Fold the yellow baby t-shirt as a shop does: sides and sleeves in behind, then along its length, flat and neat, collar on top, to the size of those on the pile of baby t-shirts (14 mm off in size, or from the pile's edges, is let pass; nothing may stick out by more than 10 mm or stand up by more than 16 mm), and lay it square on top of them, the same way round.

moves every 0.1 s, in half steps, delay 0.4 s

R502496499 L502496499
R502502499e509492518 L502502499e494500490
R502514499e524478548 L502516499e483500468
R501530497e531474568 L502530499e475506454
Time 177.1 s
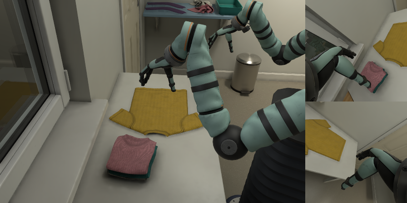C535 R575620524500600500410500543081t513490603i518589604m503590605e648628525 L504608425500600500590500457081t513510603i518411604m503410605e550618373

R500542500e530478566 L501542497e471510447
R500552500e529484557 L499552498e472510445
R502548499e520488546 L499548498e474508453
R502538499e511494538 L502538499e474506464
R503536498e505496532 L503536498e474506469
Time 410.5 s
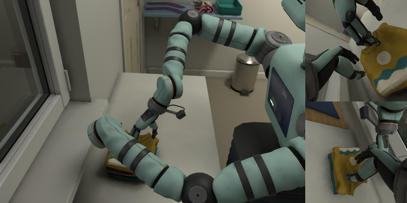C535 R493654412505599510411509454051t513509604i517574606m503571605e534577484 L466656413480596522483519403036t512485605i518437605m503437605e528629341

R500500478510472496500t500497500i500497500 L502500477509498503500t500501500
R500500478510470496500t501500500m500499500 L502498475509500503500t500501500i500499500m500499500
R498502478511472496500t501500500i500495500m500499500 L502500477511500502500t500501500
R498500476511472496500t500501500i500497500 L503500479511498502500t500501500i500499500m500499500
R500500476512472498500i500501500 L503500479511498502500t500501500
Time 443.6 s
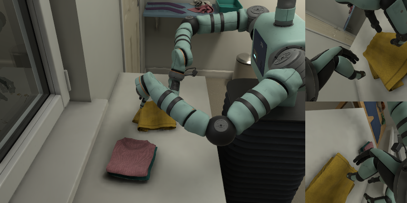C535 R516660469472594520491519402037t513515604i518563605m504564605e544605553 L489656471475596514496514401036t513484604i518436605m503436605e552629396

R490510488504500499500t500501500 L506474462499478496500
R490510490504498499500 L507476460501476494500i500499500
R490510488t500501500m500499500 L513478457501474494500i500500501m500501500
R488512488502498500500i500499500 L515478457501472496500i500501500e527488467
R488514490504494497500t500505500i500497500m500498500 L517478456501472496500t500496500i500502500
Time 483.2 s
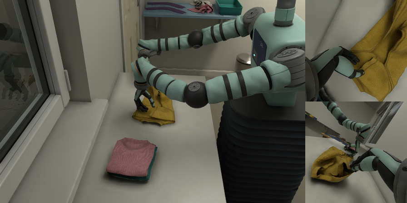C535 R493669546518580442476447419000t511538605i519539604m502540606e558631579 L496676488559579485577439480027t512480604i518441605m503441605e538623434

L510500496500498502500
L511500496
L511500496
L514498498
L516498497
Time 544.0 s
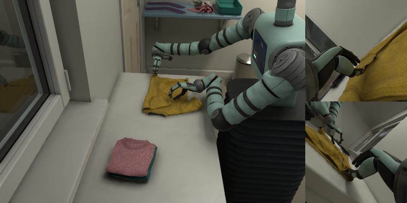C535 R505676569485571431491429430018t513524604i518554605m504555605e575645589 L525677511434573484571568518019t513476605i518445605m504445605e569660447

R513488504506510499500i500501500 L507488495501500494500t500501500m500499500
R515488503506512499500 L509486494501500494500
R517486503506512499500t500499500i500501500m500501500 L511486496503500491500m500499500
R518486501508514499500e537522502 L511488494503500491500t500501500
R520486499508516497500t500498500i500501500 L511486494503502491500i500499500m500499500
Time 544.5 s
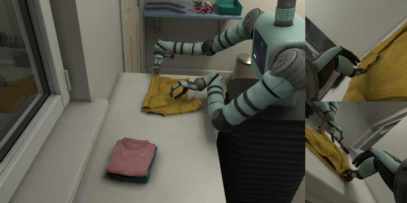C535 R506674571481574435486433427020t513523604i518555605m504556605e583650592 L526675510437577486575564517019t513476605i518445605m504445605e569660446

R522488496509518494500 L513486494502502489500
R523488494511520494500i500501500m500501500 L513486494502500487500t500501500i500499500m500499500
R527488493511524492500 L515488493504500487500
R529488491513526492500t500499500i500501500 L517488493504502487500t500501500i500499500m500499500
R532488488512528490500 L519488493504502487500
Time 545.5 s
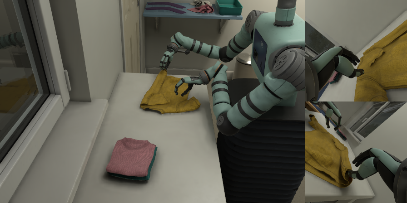C535 R518670571471587461451451428024t513521604i518558605m504558605e611660594 L533669508455589491587546518023t512478605i518443606m504443605e576664445

R532494484510532486500e533508492 L521492492501502484500
R530496487508532486500t500499500i500501500m500501500 L521494492502502486500i500499500m500499500e517506507
R528498487508532486500 L519496493502502487500e513504504
R526500485506530489500t500498500m500501500 L517496491502502487500e513504504
R524500484506530489500 L517498493502502487500e513504504
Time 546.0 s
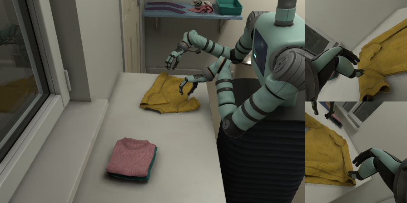C535 R527669568472594480425466443026t513520604i518559605m504559605e623662593 L540667506469595495593531517026t512480605i518442606m504441605e583667447

R524500484504530489500i500501500m500501500 L515500493502502489500i500499500e513504504
R522502484502528489500 L515502493502502489500e513504502
R522504484502526489500 L513502494503502491500t500501500m500499500e511504502
R520504484502526489500 L513502496501502492500e511502502
R518502485502526489500i500501500m500501500 L513502496501502492500e509502503
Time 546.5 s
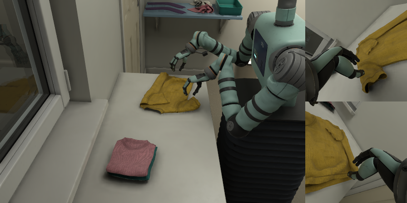C535 R534669565480598493408478466029t513519604i518560605m504560605e628665589 L545667505481598497597519515028t512481605i518441606m504441605e586669447

R516502485503522491500 L511502496501500494500e508502501
R514504487501520492500t500499501 L509504494501500494500
R514504487501518492500 L508504497501502494500
R512504488501516494500t500499500 L508504497501500494500
R510504490499514496500 L508502497501500496500
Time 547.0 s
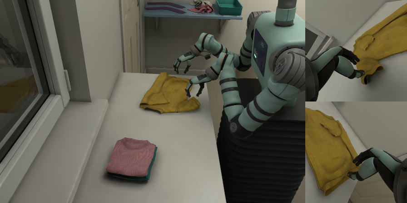C535 R540671562488599499401488490030t513518604i518561606m504561605e627669581 L548669504489599499598511514029t512481604i518440606m503440605e589670448

R510502490499512496500 L506502497
L504500497500500498500
hold
hold
L502498498
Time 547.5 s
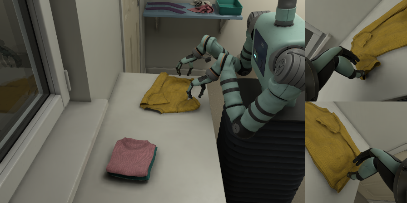C535 R543673559494600500400494507032t512517604i518561606m504561605e627671574 L550670503494600500599506513029t512481604i518440606m503440605e591670447

R499498494 L501498496 B500500498
R496498490 L500498490 B500499496
R495496485500498500500 L501496486500496500500 B500498493
R492496481500496500500 L501496482500494500500 B500498489
R490498478500494500500 L500498480500494502500 B500498486
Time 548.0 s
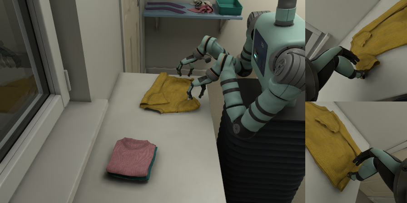C535 R543673558494600500400494508032t512517604i518561606m504561605e627672574 L550671503495600499599505513029t512481604i518440606m503440605e592670448

R486498472500492500500 L499498474500494502500 B500497484
R483496469500492500500 L498498470500494500500 B500496482
R482496467500492500500 L497498470500492500500 B500496480
R483498465500492500500 L498496467500490500500 B500496479
R482496463500492500500 L497496466500490500500 B500496478
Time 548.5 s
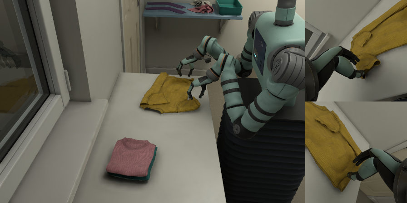C535 R543673558495600500400495508032t512517604i518561606m504561605e627672573 L550671503494600500599506513029t512481604i518440606m503440605e592672448

R481496462500492500500 L499498465500492500500 B500496478
R481496462501490502500 L498498465500492500500 B500496478
R481496464501490502500 L498498465498492501500 B500496478
R482496466498492501500 L498498467498492501500 B500496479
R484498467498492501500 L498498469500492500500 B500496481
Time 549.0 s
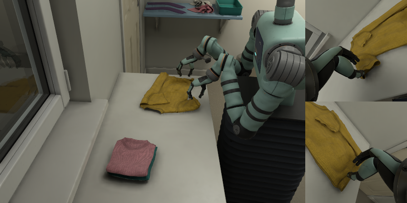C535 R543673558495600501400495508032t512517604i518561606m504561605e626673572 L550671503495600500599505513029t512481604i518440606m503440605e593673450

R485498471500494500500 L499498473500492500500 B500497483
R488498475500494500500 L500496477500494500500 B501497485
R489496478500494500500 L500498478500496500500 B501497487
R491496484500496500500 L498498486500496500500 B500498490
R495498489 L501498491 B500499494
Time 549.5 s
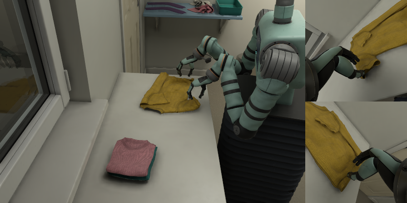C535 R543673558495600500400495508032t512517604i518561606m504561605e626673572 L550671503495600500599505513029t512481604i518440606m503440605e594674451

R501496491 L501496493 B500500497
hold
L501498497
hold
hold
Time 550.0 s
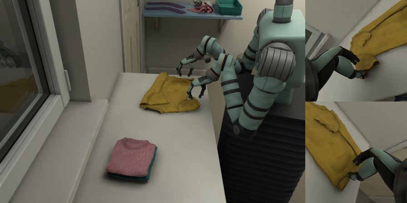C535 R543673559495600500400495508032t512517604i518561606m504561605e627673572 L550670503495600500599505512029t512481604i518440606m503440605e594674451

hold
R514498496500508500500e511502500 L503502501500508500500t501501500i500499500m500499500
R524500496501514502500e520502500 L505504502501518502500e482500473
R526502495501516502500e525504502 L505506502501520502500
R526502495501516502500e520502502 L504506500499518503500t500501500e484500472
R524504496500514500500e519502505 L503508503501518502500
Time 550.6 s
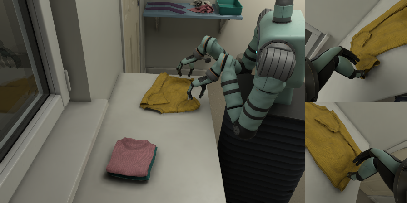C535 R544673558495600500401495511032t512517604i518561606m504561605e627673572 L550671503495600500599505510029t512481604i518440606m503439605e593674450

R521504498500512500500e517500504 L503508503500516500500
R519504498500510500500e517500499 L503508501500512500500
R518506496500508500500 L503508501500508500500
R514506496501508502500 L504508498500504500500
R510506498 L502508499500502500500
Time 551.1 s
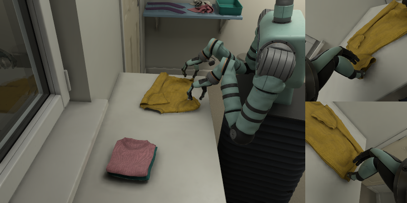C535 R551675557494600502403493524032t512517604i518561606m504561605e633673573 L551674504493600500600507493031t513483604i518439606m503439605e587674442

R508506499500502500500 L502510499
R506508499 L502510499
R504510498 L502510499
R502510499 L500510500
R502510499 L500512500
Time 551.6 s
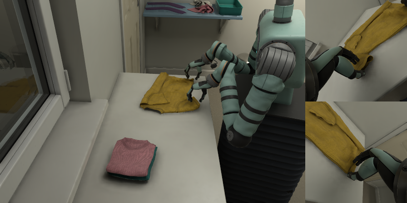C535 R554677557493600502405493530032t512517604i518561606m504561605e638674572 L551677504493600501599507489031t513483604i518439606m503439605e584673438

R504512498 L502512499
R504512498 L502512499
R502512499 L502512499
hold
Rt500502500i500498500m500498500 L501502497t500499500i500501500
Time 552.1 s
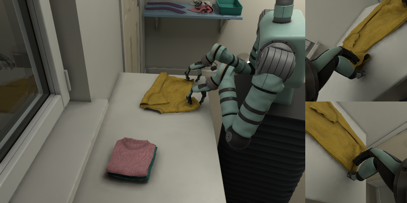C535 R554681557493600502405493530032t512517604i518561606m504561605e640673574 L551681504493600500599507489031t513483604i518439606m503439605e582672435

R498498501t501505499i500496499 L499502498501500502500t500495499i500504499m500502499
Rt501510498i499493498m500497499 L497500499t500491498i499507498m500503499
R496498502501500502500t501516497i499490498m500495499 L496500500t501485497i499509498m500505499
R496498502t501512498 L496500500t501487497i500507498m500504499
R498496501501500502500t499495502i500503502m500499501 L497498499501500502500t501489497i500507498m500505499
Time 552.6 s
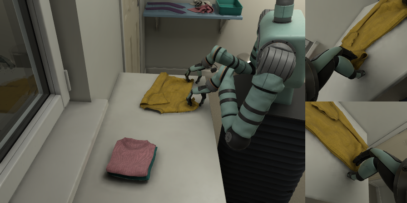C535 R554682557493600502405493530029t513518604i518560605m504560605e641673575 L551682504493600501599507489030t513482604i518440605m503439605e581672434

R498496501t499495502i501503501 L497496499502500504500t500494499i500505500
R497496499501500502500t500503499i500497499m500497499 L498496501t499509503i500495502m500499501
R497498499502500504500t501515495i500489497m500494498 L498498501499500503500t499507504i500497503m500502502
R498498501t502516495m500494498 L497498499
R498498501i500493498m500496499 L497498499501500502500t499499501i500503500m500504500
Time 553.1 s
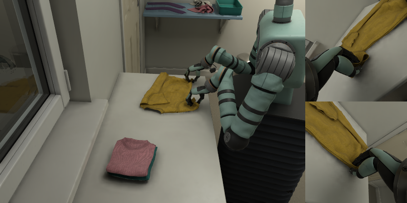C535 R553682558492600503405492530017t513526604i517555605m504557605e640673576 L550682504492600501599509489005t514466601i517451603m504446604e580671433

R496496502501500502500i500494498m500497499 L496498500t499497501i500506500m500505500
R494496501t501508497m500497499 L496498500t499496500i500506500m500505500
Ri499492498m500497500 L496498500t500495500i500505500m500505500
R500496500m500497500 Lt500495500i500506500m500505500
Rt501509496m500496499 L502498499t500495500i500506499m500505500
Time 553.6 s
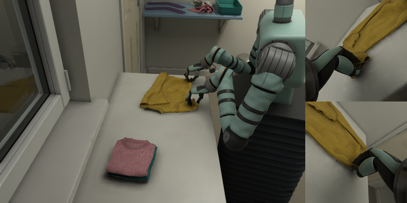C535 R552682558490599503405490530001t514536601i518548604m504551603e640673576 L549682505490599502599510489009t513471605i517450605m503449605e579671433

Rt501510496i500491497m500496499 Lt500494500i500507499m500505500
Rt501511496m500496499 Lt500493500i500507498m500506500
R502498499 Lt500497499i500504499m500506499
Ri499490496m500496499 Lt501490497i499507498m500503498
Lt502480494i498513495m501507497
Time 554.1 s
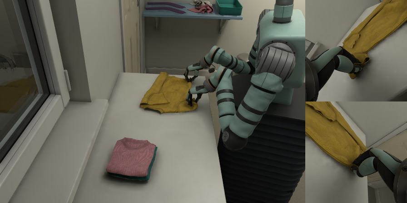C535 R551682558490599504405489530000t513536602i517548604m504549604e639673576 L548682505490599501599510489000t513468606i518456606m503456606e578671433

Rt501512495 Lt503473490i497517492m501508495
Li498518492
Lm500509495
hold
Lt503474490
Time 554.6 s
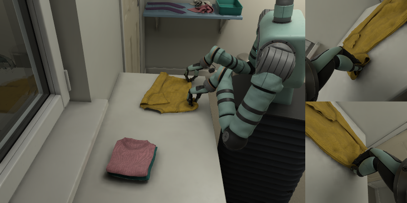C535 R551682558490599504405489530000t513536602i517548605m503548604e639673576 L548682505490599501599510489000t512466606i518456606m504458606e578671433

hold
Rm500496498
hold
R502496499 L502496499
R502494499 L502494499
R502494499 L502490499500502500500
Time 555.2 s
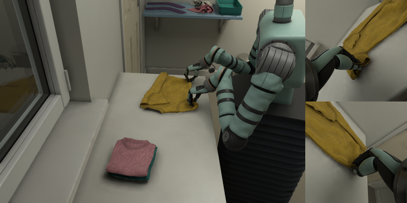C535 R551682558490599504405489530000t513536602i517548605m503548604e639673576 L548682505490599501599510489000t512466606i518457606m501459606e578671433

R502494499 L500486500
R502492499 L500484500e493500505
R502492499 L502484499501502502500e493500505
R500492500e494500502 L500484500e498500505
R500490500e494498502 L500482500500502500500
R502490499e496498500 L500480500
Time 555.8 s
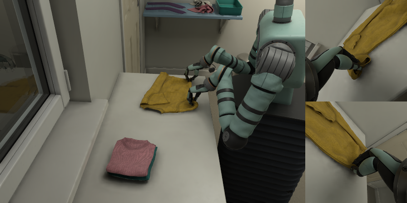C535 R551681558490599504405489530000t513536602i517548605m503548604e639673576 L548679505490599502599510488000t512466606i518457606m502459605e578671434

R502490499e497500497 L500478500500502500500
R500490500e494502496 L496478502498504501500
R500490500499500498500e491502495 L494476502500504500500
R498490501 L490474502499504498500
R496488500498500496500 L486470504498506496500
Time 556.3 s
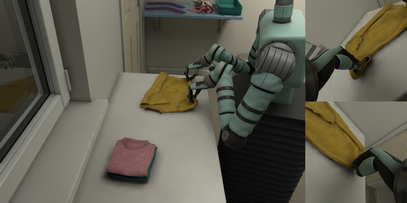C535 R551679558490599504405489530000t513536602i517548605m503548604e638673576 L547675505490599502598510485000t512466606i518457606m502459605e579671436

R496488502498500494500 L483470505498506496500
R496490502497500493500e477498497 L479472507500506496500
R492490501499500492500e471496504 L477474508499506494500
R490490502498502490500e470496500 L475478509499506494500
R490492502497502488500e465498495 L472480510499506494500
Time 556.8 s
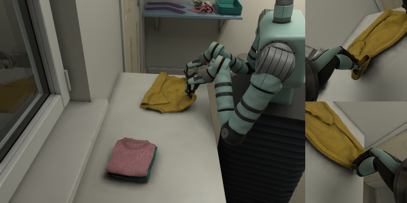C535 R550677559493600502405493530000t513536602i517548605m503548604e635673573 L544668506492600501598508481000t512465606i518457606m502459605e579672443

R488492503497500488500e465498494 L467480510497508493500
R487492506496500486500e461496491 L464482511496508491500
R485492505495500485500e458494488 L463484514497506488500
R485492505495500483500e457492490 L463488514497506488500
R486494504495500483500e457488497 L464490511496506486500
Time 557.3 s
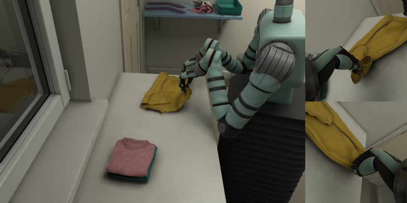C535 R548676559503600500405503531000t513536602i517548605m503548604e626673573 L536663509499600500597501475000t512465606i518457606m502459605e576671453

R486496504495500483500e460488504 L465496511496506486500e471480528
R486498504495500483500e460486504 L465500511495506485500e461478515
R485498505494500481500e460486504 L464504511493506483500e458476514
R485498505494500481500e460484504 L464506511493506483500e477478532
R485500505494500481500e464484507 L467506510495506483500e499480553
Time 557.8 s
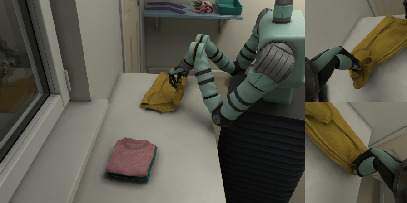C535 R544675561519598494407520530000t513536602i517548605m503548604e615670571 L526661513513599496594487469000t512465606i518457606m502459605e571667464

R486500504494500481500e464480513 L472508510494506481500e504476559
R489498505495500483500e467474540 L474510509492506482500e496474552
R489498505495500483500e470468561 L475512509491506484500e489472540
R491500504495500483500e471466554 L477514508491506484500e482474530
R490502502493500483500e473470538 L481514506492506482500
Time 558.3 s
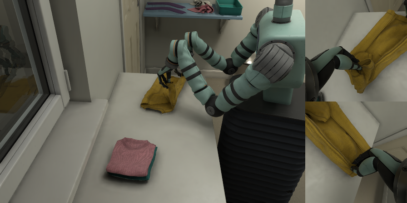C535 R540675562537592489412539528000t513536602i517548605m503548604e605666572 L516664516530595489588468465000t512465606i518457606m502459605e567660475

R492502501494500485500e474472526 L482514504492504482500
R492500501494500485500e476474521 L485514505493504483500
R494500501494500487500e479478516 L488514503494504485500
R496502500495500489500 L490514502493502488500
R496500502498500490500 L492510501493502490500e472484490
